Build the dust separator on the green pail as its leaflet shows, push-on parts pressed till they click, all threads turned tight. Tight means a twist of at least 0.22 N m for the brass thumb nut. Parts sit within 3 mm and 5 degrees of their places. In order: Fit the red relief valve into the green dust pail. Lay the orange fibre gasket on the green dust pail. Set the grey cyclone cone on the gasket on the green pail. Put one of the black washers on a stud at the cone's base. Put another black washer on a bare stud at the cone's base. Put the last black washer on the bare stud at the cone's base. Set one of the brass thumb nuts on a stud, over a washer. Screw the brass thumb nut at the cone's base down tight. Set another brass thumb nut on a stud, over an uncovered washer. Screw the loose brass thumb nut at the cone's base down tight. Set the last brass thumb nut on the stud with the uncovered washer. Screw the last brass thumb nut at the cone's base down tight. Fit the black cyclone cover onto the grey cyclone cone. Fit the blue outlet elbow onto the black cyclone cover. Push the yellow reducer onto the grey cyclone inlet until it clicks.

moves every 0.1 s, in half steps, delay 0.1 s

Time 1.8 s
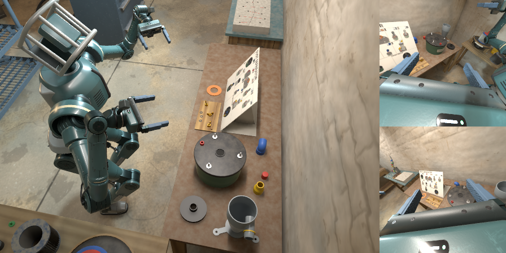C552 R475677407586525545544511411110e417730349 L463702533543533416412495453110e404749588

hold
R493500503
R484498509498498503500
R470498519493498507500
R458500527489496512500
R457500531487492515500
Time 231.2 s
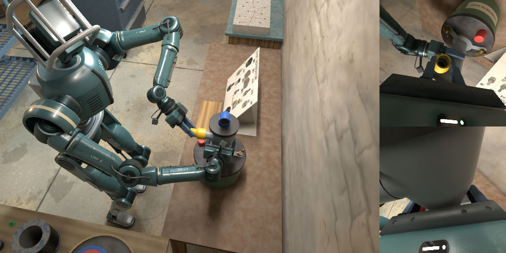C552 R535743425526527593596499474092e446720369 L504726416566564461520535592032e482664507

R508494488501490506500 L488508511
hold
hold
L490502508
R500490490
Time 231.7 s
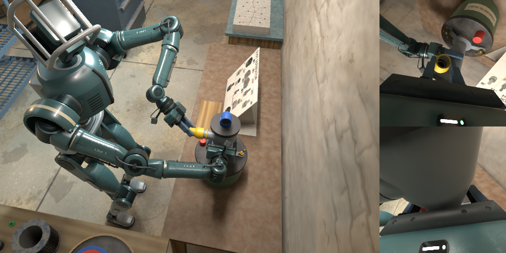C552 R537744425520528594598501479091e452713376 L503727417566563460523534591032e482665508

hold
hold
R498490492501502498500
R493490493501504498500 L502502504
R493488493501504498500 L508500503502498501500
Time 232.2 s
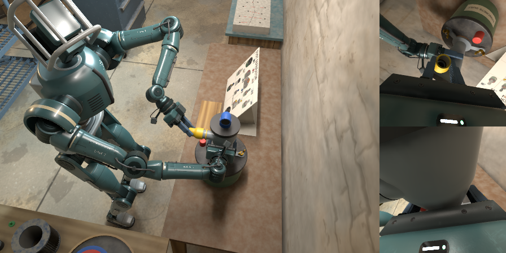C552 R536744425522529593597501477091e451715375 L503727418566563460523534591032e482665508

R491488496501500496500 L512500501
R483490500500502493500 L520500499
R476490503498506489500 L524502500
R472492510497506486500 L530502501
R469492513497504486500 L540502501
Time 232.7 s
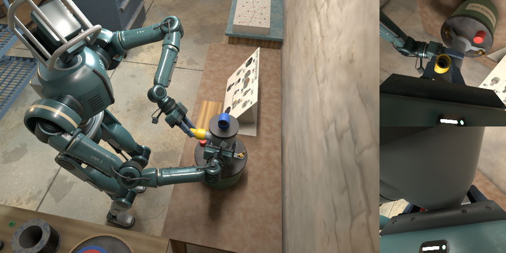C552 R535744423528529592596498471091e446721368 L504727416564564459525533591032e482665509

R473488515499502484500
L547502503
R498498499500500500500 L500498500500500500500
hold
L497500498
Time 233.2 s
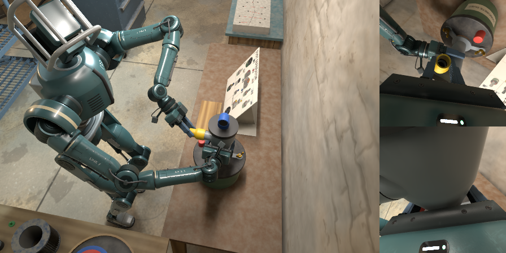C552 R535744423531529590595497468091e443723366 L503727416563566459524534591032e482664509

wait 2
R501498498501498503500 L497498501
R501498498501496503500 L496498499
R504498498 L493498500
R505498496501494506500 L492498502
hold
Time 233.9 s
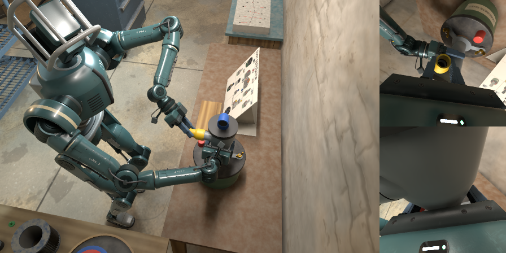C552 R535744423531529590595497468090e443723366 L503727416563566459524534591032e482665509

R505498496 L489500502
hold
hold
R503490502504488505500 L493498503
R501484506505482506520 L496498502500502500522
R498482506504482505500 L495500504
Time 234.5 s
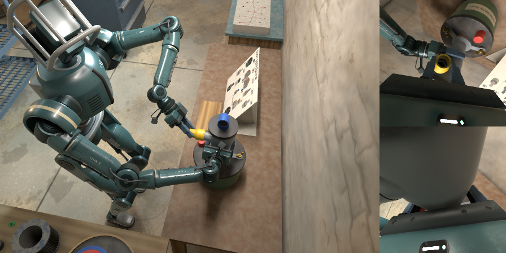C552 R535744423529529591595498470091e444722367 L503727416564566459523534591032e482665508

hold
L500500500
hold
hold
hold
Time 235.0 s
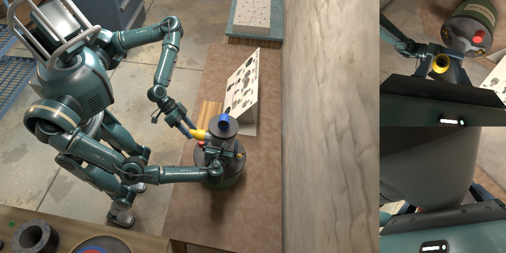C552 R535743423522527594597500477110e448718371 L503727416563566459524534591054e482665509

R498492499 L491498503
R496490488 L480496508
R494488469 L465492512
R489486452 L453488516
R486480439 L446476519
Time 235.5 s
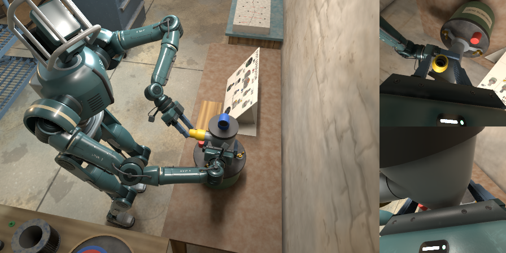C552 R534741420521528594597500478110e448717369 L499726418563566459525534591054e481664509

R485478434 L445462523
R486474432 L453452523
R485468434 L461450522500500500500e484458516
R486466439 L472458517
R487466448 L483472510
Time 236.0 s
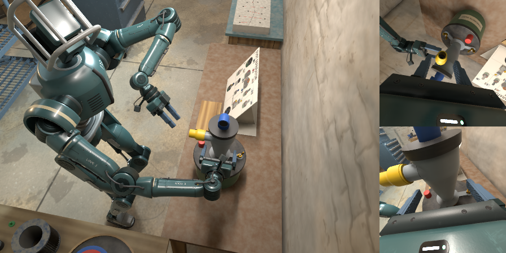C552 R530734403521528594597500478110e444715358 L486716424563566458525534591054e479656513

R492472463 L494488505
R497482476
R498492489
hold
R500500500
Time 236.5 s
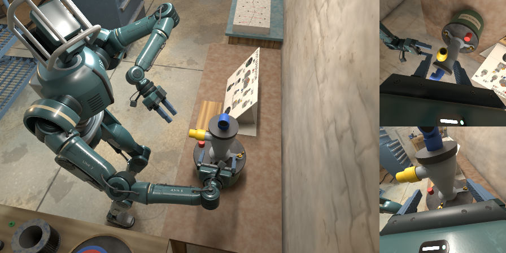C552 R528728393521528594597500478110e442713353 L483712425563566459525534591054e477653514

hold
hold
hold
hold
R499502502
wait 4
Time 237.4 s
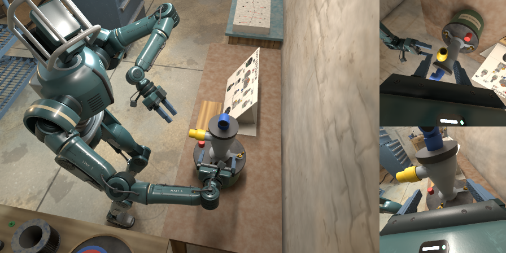C552 R528728394521528594598500478110e442713353 L483712425563566459525534591054e477653514

hold
hold
hold
hold
hold
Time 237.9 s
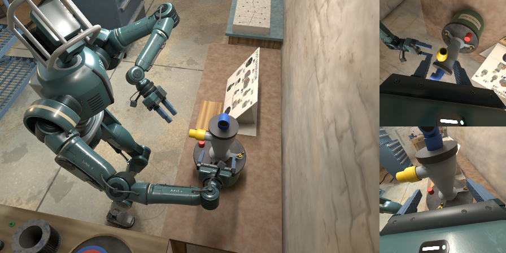C552 R528728394521528594597500478110e442713353 L483712425563566459525534591054e477653514

done
